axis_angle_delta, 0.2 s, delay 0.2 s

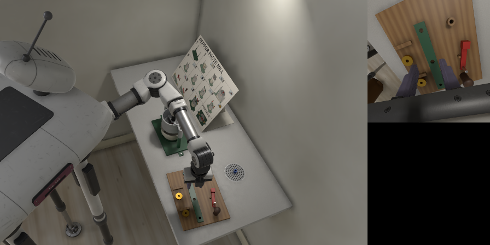R 396 -452 100, 0 1 -100, 65 -76 -1, 40. Camera -199 -634 1304, 56 26 -79, 52 -85 9

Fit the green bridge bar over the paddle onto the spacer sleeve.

position: -1.7 -2.0 -2.7; rotation: -0.03 -0.04 1.00 5.9
